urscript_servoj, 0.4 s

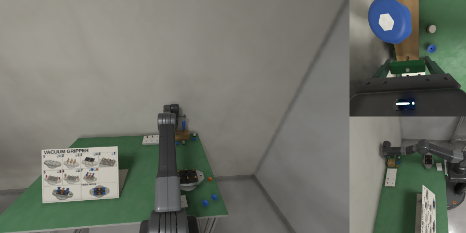R joints 1 76 19 0 84 89, 821 -83 952, 0 0 -100, -100 0 0, 92. Torso joints 533. Base. Camera -76 -8 1601, 87 -7 -49, -8 -100 0
servoj([0.0238, 1.3348, 0.3341, -0.0002, 1.4702, 1.5450])
rq_move(41)
set_torso([0.533])
set_base([0.000, 0.000, 0.0000])

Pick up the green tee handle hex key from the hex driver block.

servoj([0.0227, 1.3417, 0.3328, -0.0001, 1.4660, 1.5548])
rq_move(134)
set_base([0.000, 0.000, 0.0003])
